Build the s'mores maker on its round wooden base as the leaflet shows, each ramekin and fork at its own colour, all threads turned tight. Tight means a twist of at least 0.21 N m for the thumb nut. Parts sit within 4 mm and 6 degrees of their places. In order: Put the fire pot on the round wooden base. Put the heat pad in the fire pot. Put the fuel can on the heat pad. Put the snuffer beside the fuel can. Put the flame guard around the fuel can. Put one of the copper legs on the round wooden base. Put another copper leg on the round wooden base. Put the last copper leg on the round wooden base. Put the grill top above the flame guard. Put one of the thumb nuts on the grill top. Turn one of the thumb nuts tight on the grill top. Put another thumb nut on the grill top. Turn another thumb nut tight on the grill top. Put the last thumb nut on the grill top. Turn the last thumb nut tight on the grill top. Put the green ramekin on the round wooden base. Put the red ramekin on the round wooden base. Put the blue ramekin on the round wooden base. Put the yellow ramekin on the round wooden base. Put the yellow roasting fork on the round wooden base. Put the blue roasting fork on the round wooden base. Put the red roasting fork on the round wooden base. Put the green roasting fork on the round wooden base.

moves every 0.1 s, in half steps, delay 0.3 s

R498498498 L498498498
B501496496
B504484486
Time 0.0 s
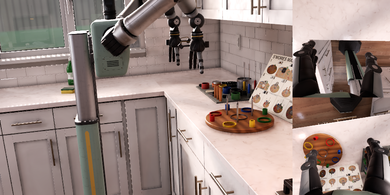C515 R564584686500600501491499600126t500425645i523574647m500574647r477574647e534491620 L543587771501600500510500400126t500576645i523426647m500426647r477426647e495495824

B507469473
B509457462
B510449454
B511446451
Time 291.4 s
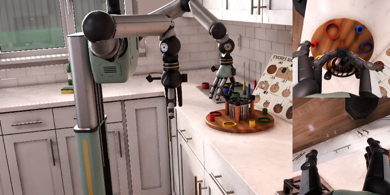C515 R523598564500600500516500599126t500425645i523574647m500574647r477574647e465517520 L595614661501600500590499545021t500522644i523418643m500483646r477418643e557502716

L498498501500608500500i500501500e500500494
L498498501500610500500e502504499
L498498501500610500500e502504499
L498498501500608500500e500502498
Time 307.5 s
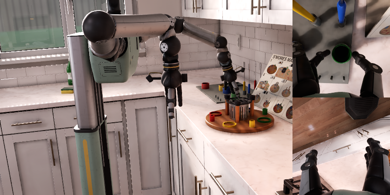C515 R523598564500600500516500599126t500425645i523574647m500574647r477574647e465517520 L625636743529595505510502401055t500537645i523401632m500465647r477398629e547535775

Lt500484496i500505504m500525493
Li500505504m500523493r500506505
Lt500482496i500504503m500524493r500506505
Li500503502r500507505
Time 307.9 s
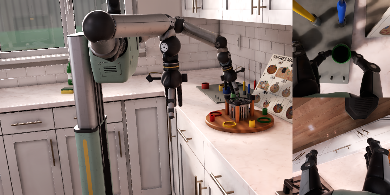C515 R523598564500600500516500599126t500425645i523574647m500574647r477574647e465517520 L625636743529595505510502401046t500533645i523402634m500470646r477400631e547535775

Lr500506505
Li500502501
L500492485500502500500i500502501r500503502
L502482459500508500500i500503502r500501501
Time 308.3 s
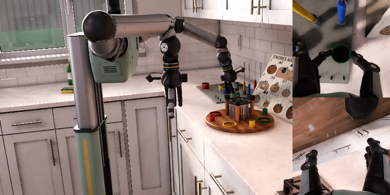C515 R523598564500600500516500599126t500425645i523574647m500574647r477574647e465517520 L625636743529595505510502401044t500532645i523409639m500470646r477407637e547535775

L507470432500512500500i500504502
L510464412502514500500
L514460396502518500500
L515458392500520500500i500504502
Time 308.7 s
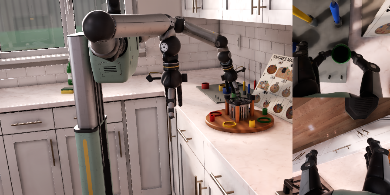C515 R523598564500600500516500599126t500425645i523574647m500574647r477574647e465517520 L626634739529595505508502400044t500532645i523412640m500470646r477413641e548534773

L517456387500520500500
L518456383500520500500e536478414
L519458383500522500500i500503501e534476406
L521460384500522500500
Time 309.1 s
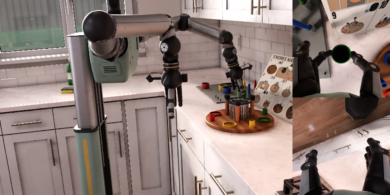C515 R523599564500600500516500599126t500425645i523574647m500574647r477574647e465517520 L629626718529596502495503400044t500532645i523416642m500470646r477411640e555530762

L520464381500524500500
L518470383500526500500i500502501
L516478382500528500500
L512490381499530498500
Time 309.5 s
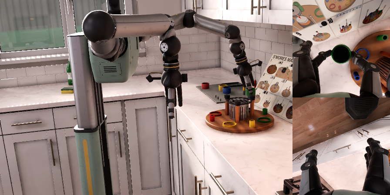C515 R523598564500600500516500599126t500425645i523574647m500574647r477574647e465517520 L634617691529596497479503402044t500532645i523420644m500470646r477411640e562525743

L505504382499536498500
L495518391500540500500
L483532399498542500500
L474548409498544500500
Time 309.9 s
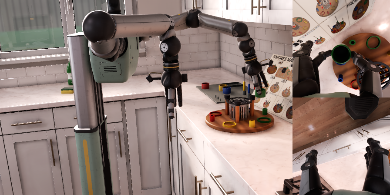C515 R523599563500600500516500599126t500425645i523574647m500574647r477574647e465517520 L637613664528596491458504409044t500532645i523422645m500470646r477411640e565525720

L473552427499542498500
L475548446499536498500
L482534466498526500500
L491512487498512500500
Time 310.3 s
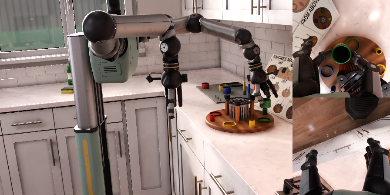C515 R523599563500600500516500599126t500425645i523574647m500574647r477574647e465517520 L635620641523596483431503427044t500532645i523422645m500470646r477411640e563531702

hold
hold
hold
hold
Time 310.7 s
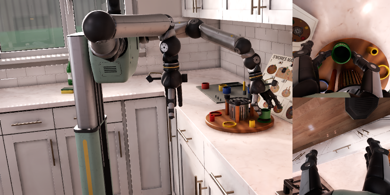C515 R523599563500600500516500599126t500425645i523574647m500574647r477574647e465517520 L631628632520596478419504442044t500532645i523422645m500470646r477411640e562536696

L497498503
hold
hold
L497502505
L494506507
